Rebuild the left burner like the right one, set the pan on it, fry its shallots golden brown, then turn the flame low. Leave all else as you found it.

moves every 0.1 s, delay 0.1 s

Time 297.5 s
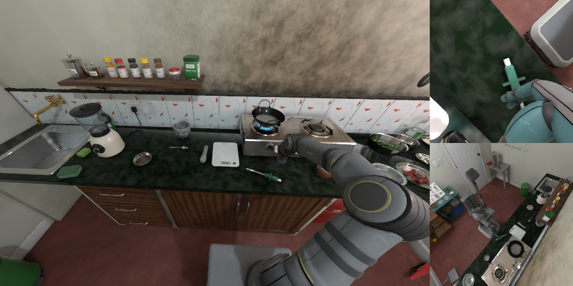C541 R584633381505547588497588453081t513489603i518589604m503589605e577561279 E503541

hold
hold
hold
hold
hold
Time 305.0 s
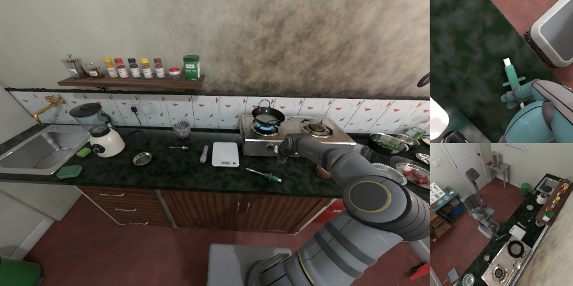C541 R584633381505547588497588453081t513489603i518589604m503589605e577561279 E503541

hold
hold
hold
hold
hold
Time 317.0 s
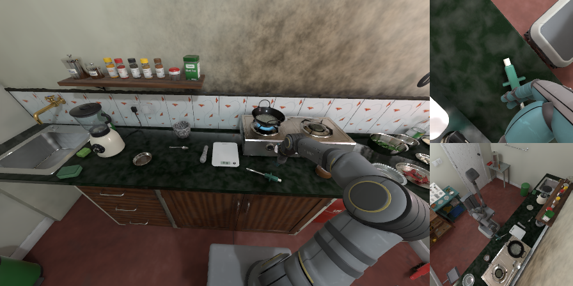C541 R584633381505547588497588453081t513489603i518589604m503589605e577561279 E503541

hold
hold
hold
hold
hold
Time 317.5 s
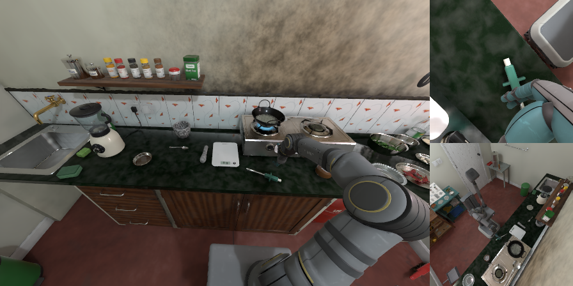C541 R584633381505547588497588453081t513489603i518589604m503589605e577561279 E503541

hold
hold
hold
hold
hold
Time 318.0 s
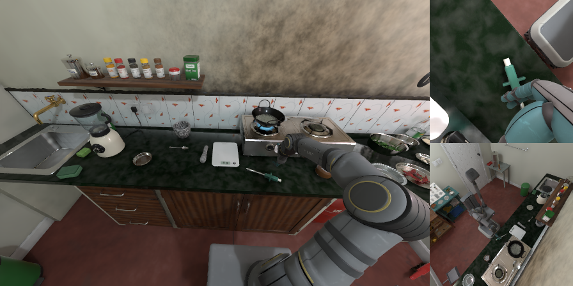C541 R584633381505547588497588453081t513489603i518589604m503589605e577561279 E503541

hold
hold
hold
hold
hold
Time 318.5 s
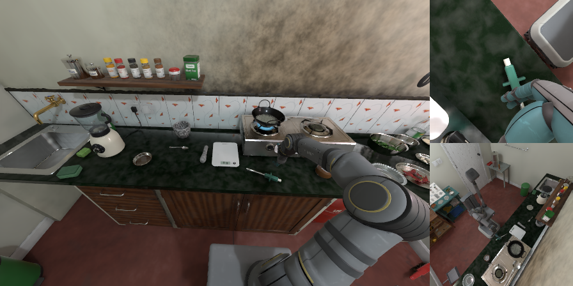C541 R584633381505547588497588453081t513489603i518589604m503589605e577561279 E503541

hold
hold
hold
hold
hold
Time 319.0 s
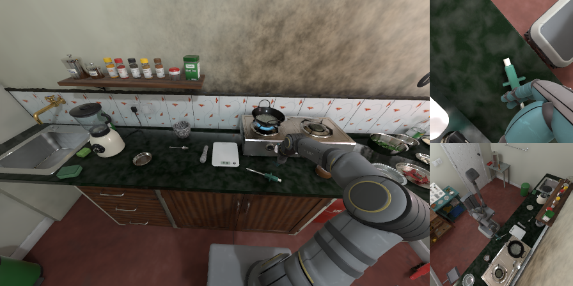C541 R584633381505547588497588453081t513489603i518589604m503589605e577561279 E503541

hold
hold
hold
hold
hold
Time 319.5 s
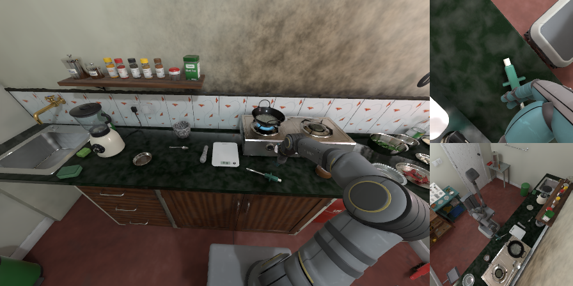C541 R584633381505547588497588453081t513489603i518589604m503589605e577561279 E503541

hold
hold
hold
hold
hold
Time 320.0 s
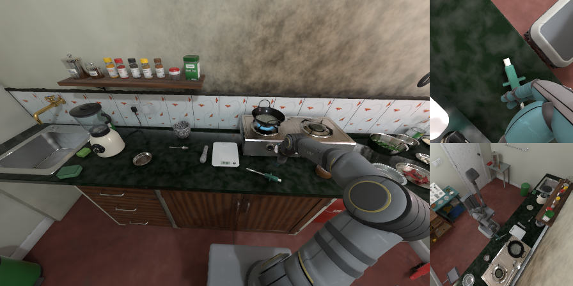C541 R584633381505547588497588453081t513489603i518589604m503589605e577561279 E503541

hold
hold
hold
hold
hold
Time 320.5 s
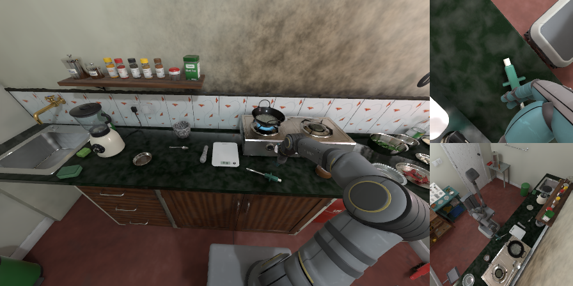C541 R584633381505547588497588453081t513489603i518589604m503589605e577561279 E503541

hold
hold
hold
hold
hold
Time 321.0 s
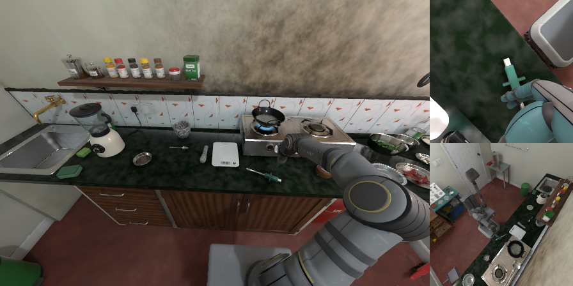C541 R584633381505547588497588453081t513489603i518589604m503589605e577561279 E503541

hold
hold
hold
hold
hold
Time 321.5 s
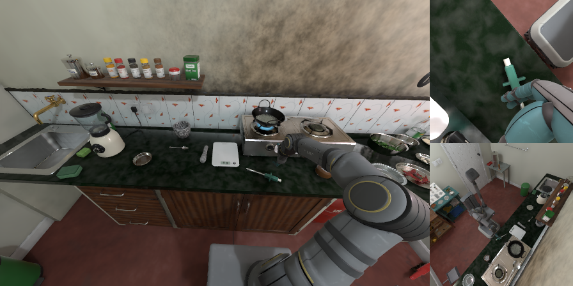C541 R584633381505547588497588453081t513489603i518589604m503589605e577561279 E503541

hold
hold
hold
hold
hold
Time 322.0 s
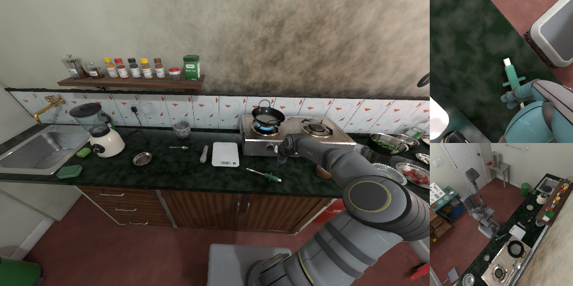C541 R584633381505547588497588453081t513489603i518589604m503589605e577561279 E503541

hold
hold
hold
hold
hold
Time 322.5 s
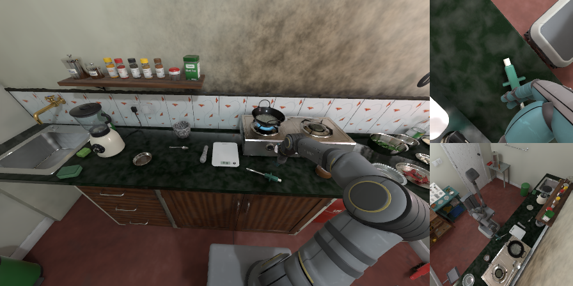C541 R584633381505547588497588453081t513489603i518589604m503589605e577561279 E503541

hold
hold
hold
hold
hold
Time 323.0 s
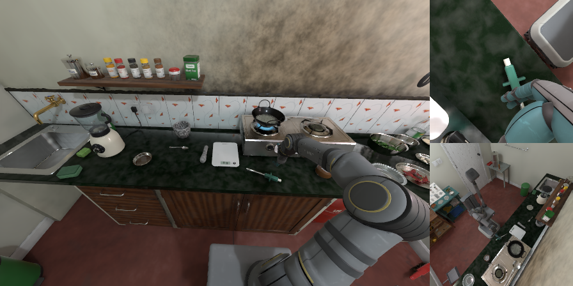C541 R584633381505547588497588453081t513489603i518589604m503589605e577561279 E503541

hold
hold
hold
hold
hold
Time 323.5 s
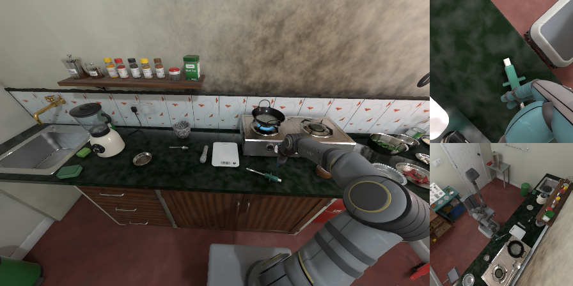C541 R584633381505547588497588453081t513489603i518589604m503589605e577561279 E503541

hold
hold
hold
hold
hold
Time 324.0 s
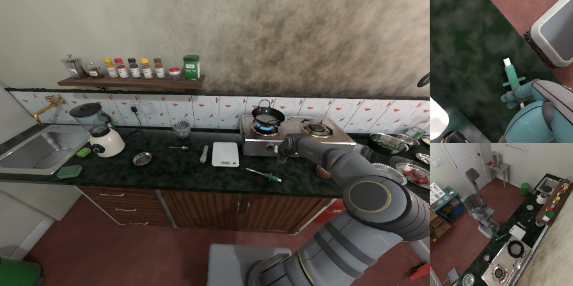C541 R584633381505547588497588453081t513489603i518589604m503589605e577561279 E503541

hold
hold
hold
hold
hold
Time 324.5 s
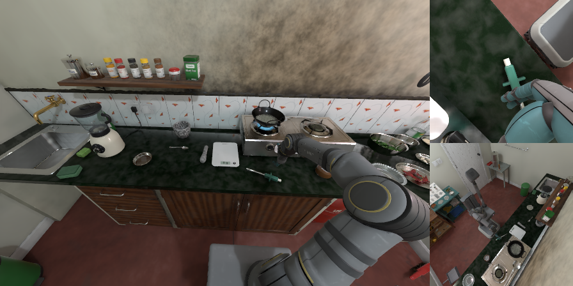C541 R584633381505547588497588453081t513489603i518589604m503589605e577561279 E503541

hold
hold
hold
hold
hold
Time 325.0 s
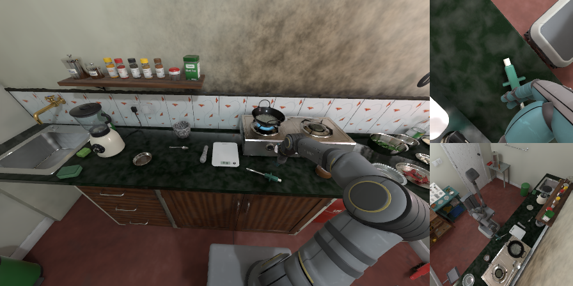C541 R584633381505547588497588453081t513489603i518589604m503589605e577561279 E503541

hold
hold
hold
hold
hold
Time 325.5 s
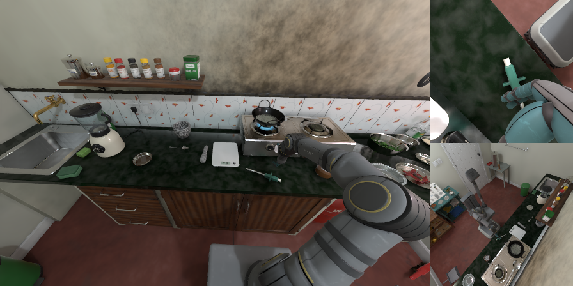C541 R584633381505547588497588453081t513489603i518589604m503589605e577561279 E503541

hold
hold
hold
hold
hold
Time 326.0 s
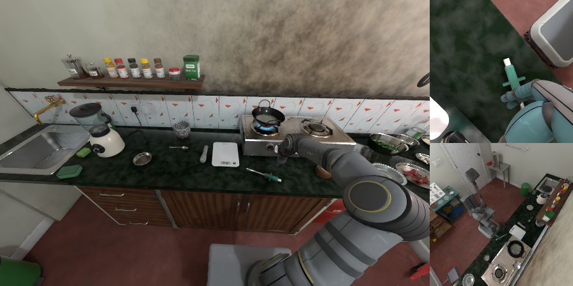C541 R584633381505547588497588453081t513489603i518589604m503589605e577561279 E503541

hold
hold
hold
hold
hold
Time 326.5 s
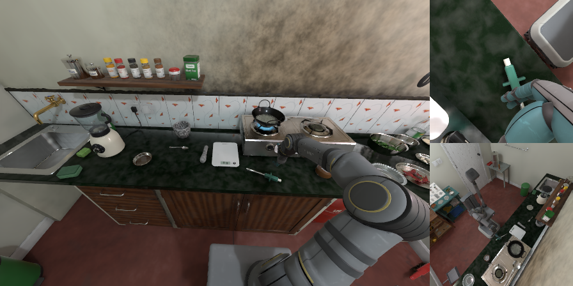C541 R584633381505547588497588453081t513489603i518589604m503589605e577561279 E503541

hold
hold
hold
hold
hold
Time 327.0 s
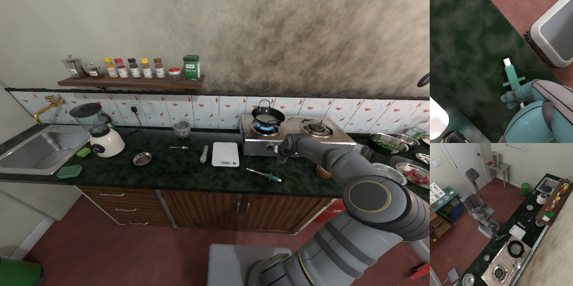C541 R584633381505547588497588453081t513489603i518589604m503589605e577561279 E503541

hold
hold
hold
hold
hold
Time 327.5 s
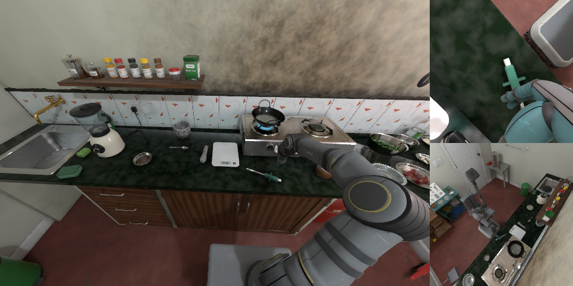C541 R584633381505547588497588453081t513489603i518589604m503589605e577561279 E503541

hold
hold
hold
hold
hold
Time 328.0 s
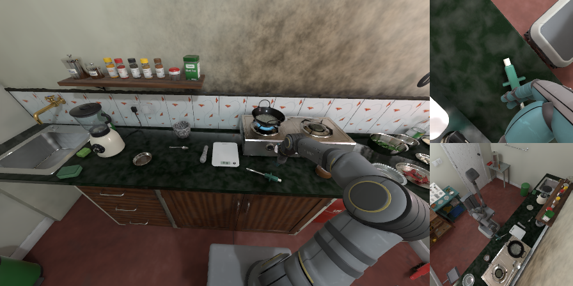C541 R584633381505547588497588453081t513489603i518589604m503589605e577561279 E503541

hold
hold
hold
hold
hold
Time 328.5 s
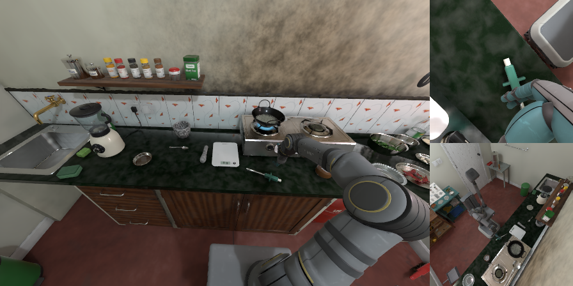C541 R584633381505547588497588453081t513489603i518589604m503589605e577561279 E503541

hold
hold
hold
hold
hold
